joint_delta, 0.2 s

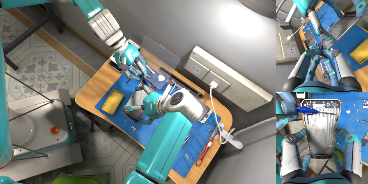R joints 105 52 -72 71 125 -90 134, 571 -143 129, -39 41 -82, -13 -91 -39, 96, tips 0 -55 124, 53 0 124, 0 54 123, -56 0 124. L joints 95 36 -54 98 -119 65 -64, 604 -53 161, 40 -57 -72, -81 -59 1, 3, tips 0 8 123, 8 0 123, 0 -8 123, -9 0 124. Torso joints 43. Base. Camera 474 -329 785, 15 33 -93, 95 -30 5

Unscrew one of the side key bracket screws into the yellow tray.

R500500501501500500497485t500516500i473500497m500471497r529500498 L465470555493481542770497t500489494i483503490m499517490r518503489 B500500500
